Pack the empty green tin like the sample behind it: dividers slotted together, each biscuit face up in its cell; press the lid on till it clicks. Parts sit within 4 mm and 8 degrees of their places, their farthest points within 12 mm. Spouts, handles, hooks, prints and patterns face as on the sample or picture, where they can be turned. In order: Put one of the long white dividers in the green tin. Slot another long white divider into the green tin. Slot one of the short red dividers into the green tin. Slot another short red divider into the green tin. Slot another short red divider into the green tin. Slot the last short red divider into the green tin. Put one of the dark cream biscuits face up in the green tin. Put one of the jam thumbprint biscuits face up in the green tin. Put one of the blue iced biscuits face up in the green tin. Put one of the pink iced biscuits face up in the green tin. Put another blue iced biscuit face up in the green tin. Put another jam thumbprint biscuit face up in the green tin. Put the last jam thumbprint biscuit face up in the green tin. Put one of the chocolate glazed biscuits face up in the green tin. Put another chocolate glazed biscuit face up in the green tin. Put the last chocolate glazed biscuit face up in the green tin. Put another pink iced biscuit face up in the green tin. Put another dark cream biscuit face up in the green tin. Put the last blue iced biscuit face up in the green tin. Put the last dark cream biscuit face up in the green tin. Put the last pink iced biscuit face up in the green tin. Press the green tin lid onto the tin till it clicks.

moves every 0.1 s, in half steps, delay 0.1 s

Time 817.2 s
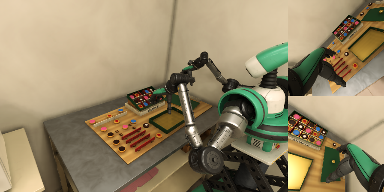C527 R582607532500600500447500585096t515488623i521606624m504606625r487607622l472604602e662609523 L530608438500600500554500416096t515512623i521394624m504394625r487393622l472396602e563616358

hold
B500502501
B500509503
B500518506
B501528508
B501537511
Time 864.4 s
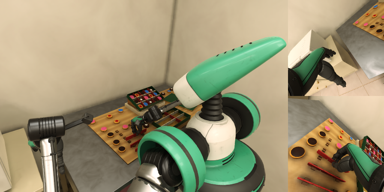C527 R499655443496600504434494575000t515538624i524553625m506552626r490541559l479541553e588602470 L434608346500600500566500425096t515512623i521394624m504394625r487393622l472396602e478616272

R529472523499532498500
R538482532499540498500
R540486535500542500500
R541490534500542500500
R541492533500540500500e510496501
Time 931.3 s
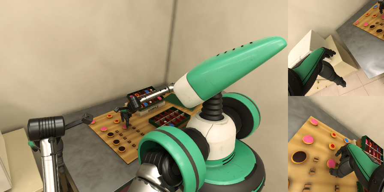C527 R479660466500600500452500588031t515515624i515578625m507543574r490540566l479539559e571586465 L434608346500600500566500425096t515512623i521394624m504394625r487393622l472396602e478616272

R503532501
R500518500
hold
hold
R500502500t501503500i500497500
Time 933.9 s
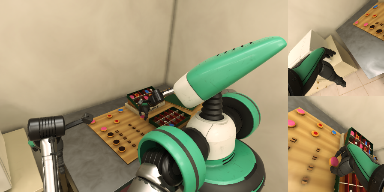C527 R513651477499600500445499584023t514521624i516572625m507545562r490543556l478542551e612580471 L434608346500600500566500425096t515512623i521394624m504394625r487393622l472396602e478616272

R607496537499492498500
R608498539500494500500
R610498538502494499500
R610498538502492499500
R609500537499492498500
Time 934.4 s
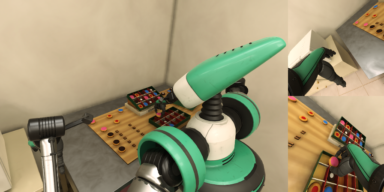C527 R540650486499600501440499580023t514521624i516572625m507545562r490543556l478542551e643587461 L434608346500600500566500425096t515512623i521394624m504394625r487393622l472396602e478616272

R607502537499492498500
R607504537499494498500
R608508539500492500500
R609510537500492500500e558540418
R606514536500492500500
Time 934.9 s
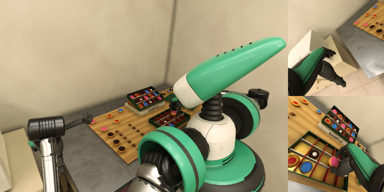C527 R567651496499600500435499576023t514521624i516572625m507545562r490543556l478542551e663597441 L434608346500600500566500425096t515512623i521394624m504394625r487393622l472396602e478616272

R589516529500494500500
R567522523501496497500
R537516514
R515508506
hold
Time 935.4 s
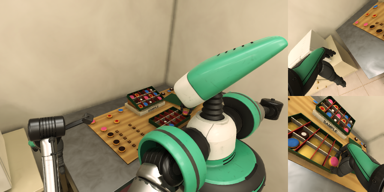C527 R584655501499600500432499573023t514521624i516572625m507545562r490543556l478542551e668600432 L434608346500600500566500425096t515512623i521394624m504394625r487393622l472396602e479616272

hold
hold
hold
R498504496
R499506494t501506499i500493499
R500506496t500502500i500498500
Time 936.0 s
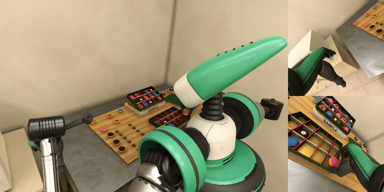C527 R584655501500600500432500573023t514521624i516572625m507545562r490543556l478542551e668600432 L434608346500600500566500425096t515512623i521394624m504394625r487393622l472396602e478616272

Rt500499500i500501500
Rt500499500
R500500500500498500500t500498500i500502500
Rt500498500i500502500
Rt500497500i500503500
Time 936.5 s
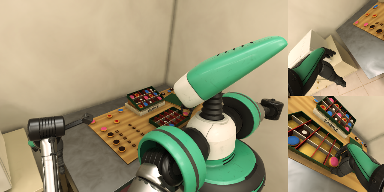C527 R584656501500600500431500573027t514518624i515574625m507545562r490543556l478542551e668600432 L434608346500600500566500425096t515512623i521394624m504394625r487393622l472396602e479616272

Rm500499504r500500503l501498502
Rm500498507r500499504l500499503
Rm500499508r500498507l501498505
Rm500500506l500499504
Rm500500505r500501503
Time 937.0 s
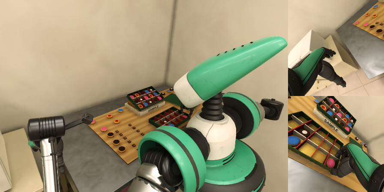C527 R584656501500600500431500573029t514516624i515577625m507544571r490541563l478540556e668600432 L434608346500600500566500425096t515512623i521394624m504394625r487393622l472396602e479616272

Rr500500502l500500502
Rt501500500r500500502
Rl500500502
Rr500499501
R502488495498502501500t500499500i500502500r500499501l501500501
R505472488496506502500
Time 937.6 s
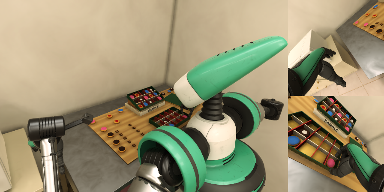C527 R584655500500600500431500573030t515516624i515577625m507543574r490540566l478540559e668600431 L434608346500600500566500425096t515512623i521394624m504394625r487393622l472396602e479616272

R501450472496512505500l501499501
R491432450493520508500e510516472
R468428442491526512500e506512485
R440438448490528515500e492500518
R412450464490528515500e473478560
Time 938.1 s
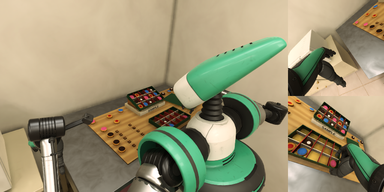C527 R579641490491599495445499584031t515515624i515578625m507543574r490540566l479539560e669602428 L434608346500600500566500425096t515512623i521394624m504394625r487393622l472396602e478616272

R395464475492530514500e460464586
R389474485492530514500
R386480491492530515500
R389486497493530517500
R387492498495530516500e411446587
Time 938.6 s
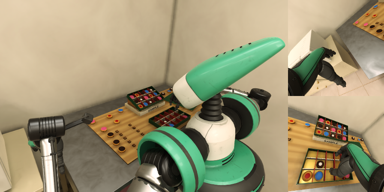C527 R551634486477597493468500595031t515515624i515578625m507543574r490540566l479539560e654591451 L434608346500600500566500425096t515512623i521394624m504394625r487393622l472396602e478616272

R387496502496530518500e400444580
R386500508496530518500
R388504511498530517500
R386506512498528517500
R387508514499528519500e379480536
